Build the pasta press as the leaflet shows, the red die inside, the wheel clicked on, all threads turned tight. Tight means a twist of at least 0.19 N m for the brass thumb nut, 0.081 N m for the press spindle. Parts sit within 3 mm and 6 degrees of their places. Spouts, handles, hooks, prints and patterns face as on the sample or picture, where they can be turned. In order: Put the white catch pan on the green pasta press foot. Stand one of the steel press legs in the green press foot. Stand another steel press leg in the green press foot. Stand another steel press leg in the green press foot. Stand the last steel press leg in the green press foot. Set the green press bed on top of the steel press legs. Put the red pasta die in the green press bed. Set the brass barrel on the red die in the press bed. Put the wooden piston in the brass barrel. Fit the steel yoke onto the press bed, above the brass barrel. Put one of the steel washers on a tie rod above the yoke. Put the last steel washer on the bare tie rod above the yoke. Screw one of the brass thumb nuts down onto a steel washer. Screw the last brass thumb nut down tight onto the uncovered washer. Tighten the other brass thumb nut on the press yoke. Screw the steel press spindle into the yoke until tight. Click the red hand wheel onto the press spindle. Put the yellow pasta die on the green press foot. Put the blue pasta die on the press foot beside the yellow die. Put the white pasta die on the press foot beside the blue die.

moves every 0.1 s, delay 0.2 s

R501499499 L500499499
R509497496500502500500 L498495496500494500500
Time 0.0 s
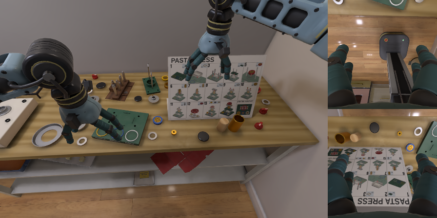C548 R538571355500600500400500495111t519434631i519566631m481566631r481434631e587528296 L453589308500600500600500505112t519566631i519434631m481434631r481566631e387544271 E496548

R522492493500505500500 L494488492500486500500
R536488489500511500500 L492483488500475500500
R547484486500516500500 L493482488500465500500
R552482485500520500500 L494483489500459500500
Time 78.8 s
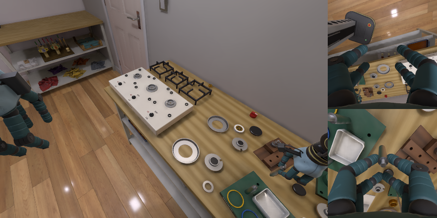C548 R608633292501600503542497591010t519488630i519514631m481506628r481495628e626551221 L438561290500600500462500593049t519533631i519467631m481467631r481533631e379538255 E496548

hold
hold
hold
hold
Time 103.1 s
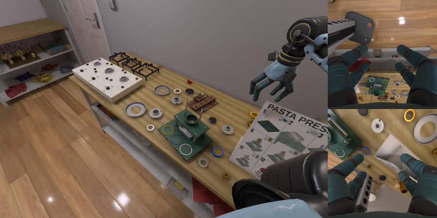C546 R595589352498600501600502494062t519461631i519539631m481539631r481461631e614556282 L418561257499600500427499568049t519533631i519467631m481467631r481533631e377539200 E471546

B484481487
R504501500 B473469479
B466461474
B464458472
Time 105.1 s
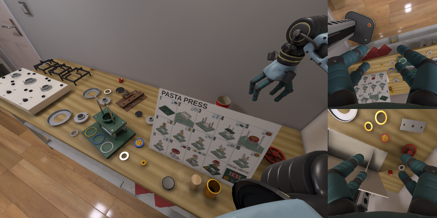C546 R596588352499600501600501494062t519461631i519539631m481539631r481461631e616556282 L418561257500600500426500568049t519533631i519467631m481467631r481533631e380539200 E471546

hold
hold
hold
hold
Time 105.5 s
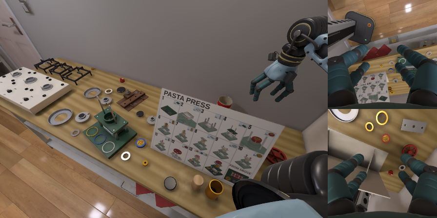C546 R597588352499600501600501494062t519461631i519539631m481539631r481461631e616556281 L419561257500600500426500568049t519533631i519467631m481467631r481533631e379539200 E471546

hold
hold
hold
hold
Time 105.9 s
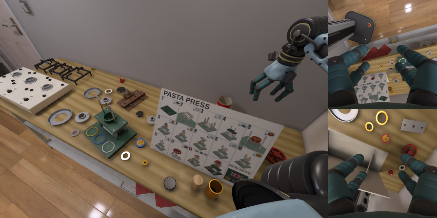C546 R597588352499600501600501494062t519461631i519539631m481539631r481461631e617556282 L419561258500600500427500568049t519533631i519467631m481467631r481533631e380539200 E471546

R500512498499506500500
R500524498497513500500
R500534499494523501500
R500536499493530502500
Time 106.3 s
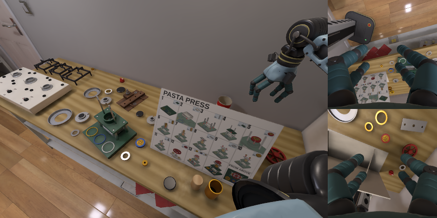C546 R596592352499600500599501488062t519461631i519539631m481539631r481461631e617556281 L419561258500600500426500568049t519533631i519467631m481467631r481533631e380539200 E471546

R501536499492535503500
R502536498492536504500
R502536498492536505500
R501536498493536506500e499504500
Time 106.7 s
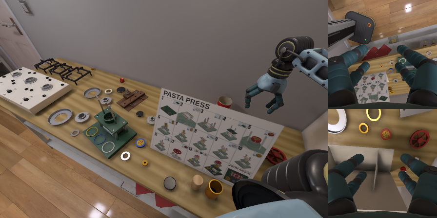C546 R597604352494599491588501452062t519461631i519539631m481539631r481461631e616555282 L419561257500600500426500568049t519533631i519467631m481467631r481533631e380539200 E471546

R501536498494536506500e500504499
R501536498495535506500e500506499
R501534498496530506500
R501531498497524505500
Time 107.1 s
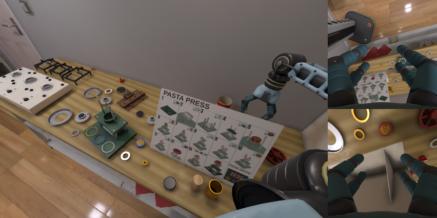C546 R597617352482598488559501419062t519461631i519539631m481539631r481461631e616557283 L419561257500600500427500568049t519533631i519467631m481467631r481533631e380539200 E471546

R501520498499515503500
R500510498
R500502498
hold
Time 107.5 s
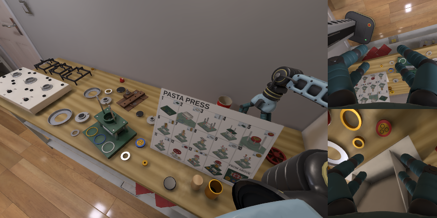C546 R597626352475596490540501408062t519461631i519539631m481539631r481461631e616557282 L419561257500600500426500568049t519533631i519467631m481467631r481533631e380539200 E471546

hold
hold
R500503499e500504501 L500504499e500504500
R500510499e500511501 L500511499e500511500
R500519499e500520501 L500520498e500520500
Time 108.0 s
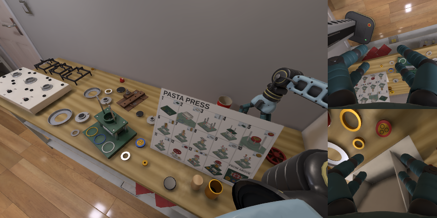C546 R597626352475596490540501408062t519461631i519539631m481539631r481461631e616557282 L419561258500600500426500568049t519533631i519467631m481467631r481533631e380539200 E471546

R499526499e500525501 L499527498e500526500
R499531499e499527502 L499532498e500529499
R499531499e499526502 L499531499e500529499
R500529499e500527501 L500530498e500528500
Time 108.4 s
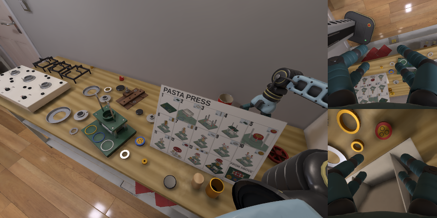C546 R597627352475596490540501408062t519461631i519539631m481539631r481461631e616558283 L419562257500600500426500568049t519533631i519467631m481467631r481533631e380541200 E471546

R500526498e500526500 L500527498e500526500
R500523498e500525500 L500524498e500524500
R500521498e500524500 L500522498e500523501
R500521499e500523501 L500522498e500523501
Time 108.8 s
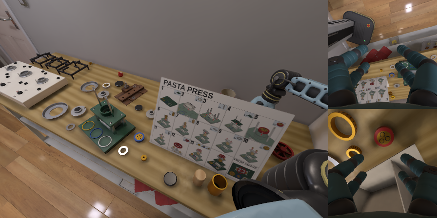C546 R597628352475596490540501408062t519461631i519539631m481539631r481461631e616558283 L419563257500600500427500568049t519533631i519467631m481467631r481533631e380541200 E471546

R500522499e500523501 L500522499e500523501
R500519499e500524500 L499519499e501522502
R500512499e500520499 L499512499e501516502
hold
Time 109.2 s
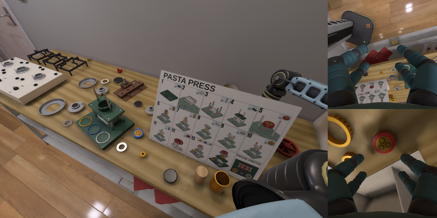C546 R597628352475596490540501408062t519461631i519539631m481539631r481461631e616558283 L419563258500600500426500568049t519533631i519467631m481467631r481533631e380541200 E471546

hold
hold
R499503496
R498507495499500500500
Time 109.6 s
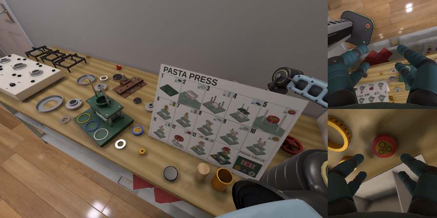C546 R597626352475596490540501408062t519461631i519539631m481539631r481461631e616557282 L419561258500600500427500568049t519533631i519467631m481467631r481533631e380539200 E471546

R498516495
R499523497
R500522498
R500516498
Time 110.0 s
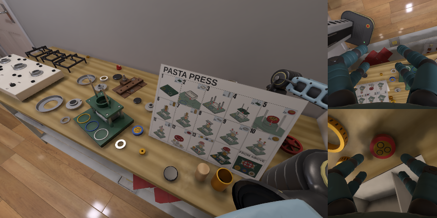C546 R597629351475596489540500408062t519461631i519539631m481539631r481461631e616557283 L418561258500600500427500568049t519533631i519467631m481467631r481533631e380539200 E471546

hold
R500502499 L500500498
hold
Rt500506500i500494500m500494500r500506500
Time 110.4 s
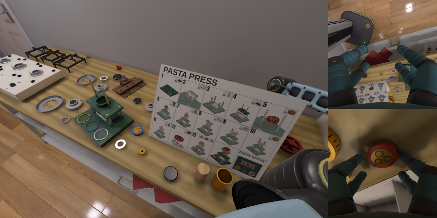C546 R597635350475596489540500408062t519461631i519539631m481539631r481461631e616557284 L419561258500600500426500568049t519533631i519467631m481467631r481533631e380539200 E471546

Rt500503500i500495500m500495500r500505500
Rt500514498i500479496m500479496r500521496
Rt500505500i500495500m500495500r500505500
Rt500500501i500501500m500496500r500504500
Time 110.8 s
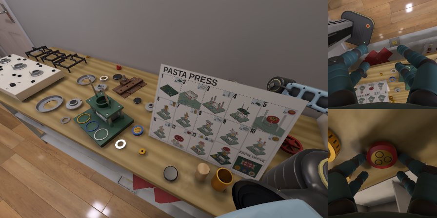C546 R597635351475596489540500408049t519467631i519532631m481531631r481469631e616557284 L419561258500600500426500568049t519533631i519467631m481467631r481533631e380539200 E471546

Rt500513498i500480496m500486497r500514497
Rt500525492i500461485m500467486r500533486
Rt500533487i500452475m500459477r500541477
Rt500527491i500458481m500478488r500522488
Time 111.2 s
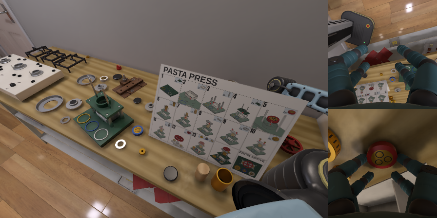C546 R597635351475596489540500408045t519469631i519530631m481514627r481486627e616557284 L419561258500600500427500568049t519533631i519467631m481467631r481533631e380539200 E471546

Rt499520495i500467488m500496499r500504499
Rt499513497i500476493m500505503r500495503
Rt500508499i500483496m500510505r500490505
Rt500506499i500487497m500513504r500487504
